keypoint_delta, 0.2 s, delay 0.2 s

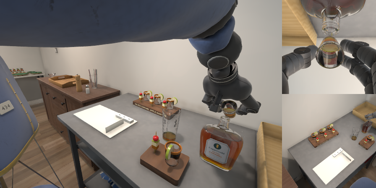R 300 179 397, 55 69 47, -65 0 76, 35, tips 0 -29 176, 15 28 178, -15 29 178. Base. Camera 401, 0 32 95, 100 -1 0

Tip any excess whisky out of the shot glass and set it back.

R501502499490499511509499488t500509498i500493498m500492498 B500500500
